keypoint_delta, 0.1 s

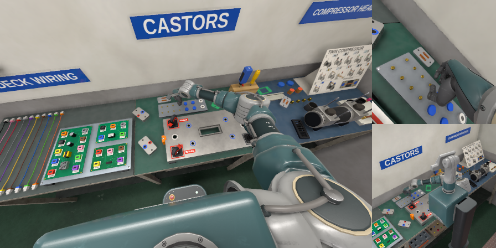R -60 659 551, -4 100 -3, -47 1 88, 9, tips 17 30 107, 18 64 108, 6 43 74, -10 40 66, -21 39 59. Base. Head -10 60. Camera 718, 0 87 50, 100 0 0

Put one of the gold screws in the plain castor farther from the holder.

R473511505496501506502500499t500500499i500500500m500500500r500500500l500500499 B500500500 E501500
